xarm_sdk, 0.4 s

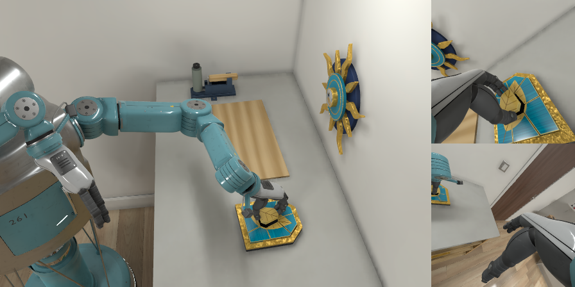R 404 66 319, 0 0 -100, 100 0 0, 96, tips 15 -12 123, 21 106 124, 4 106 125. L 579 467 54, 0 0 -100, -37 -93 0, 49, tips 15 -15 125, 24 -79 126, 6 -78 125. Camera 947 -83 966, -52 49 -70, 71 71 -2
right.set_servo_cartesian([404.3, 66.2, 318.5, -180.0, 0.0, 90.0])
right.set_gripper_position(850)
right.move_thumb(15.0, -12.0, 123.1)
right.move_index(21.2, 105.6, 124.3)
right.move_middle(4.0, 106.3, 125.3)
left.set_servo_cartesian([579.0, 466.6, 53.8, 179.9, 0.1, -21.7])
left.set_gripper_position(434)
left.move_thumb(14.6, -14.9, 124.8)
left.move_index(23.9, -79.4, 125.6)
left.move_middle(6.4, -78.4, 125.1)

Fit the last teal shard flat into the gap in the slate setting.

right.set_servo_cartesian([404.0, 66.3, 318.7, -180.0, 0.0, 90.0])
left.set_servo_cartesian([579.1, 466.6, 49.8, 179.9, 0.0, -21.9])
left.set_gripper_position(303)
left.move_thumb(15.1, -21.9, 124.3)
left.move_index(23.5, -74.7, 125.3)
left.move_middle(6.3, -76.0, 125.0)
